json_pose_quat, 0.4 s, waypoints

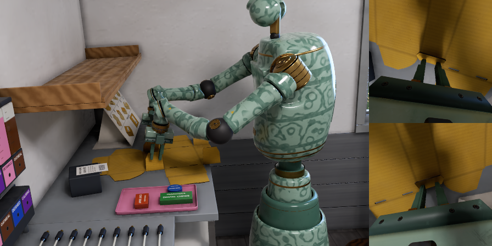R 597 -124 57, 18 14 -97, 97 11 19, 24. L 567 75 56, 22 -8 -97, -96 -17 -20, 24. Base. Camera 422 1560 648, 1 -96 -29, -100 1 -6
{"right": {"position": [0.597, -0.124, 0.057], "rotation": [0.020, 0.656, 0.746, 0.112], "gripper": 0.024}, "left": {"position": [0.567, 0.075, 0.056], "rotation": [0.040, -0.756, 0.644, -0.112], "gripper": 0.024}, "base": [0.000, 0.000, 0.000]}

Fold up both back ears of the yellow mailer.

{"right": {"position": [0.594, -0.101, 0.023], "rotation": [0.015, 0.656, 0.746, 0.117]}, "left": {"position": [0.570, 0.052, 0.022], "rotation": [0.035, -0.754, 0.645, -0.120]}}
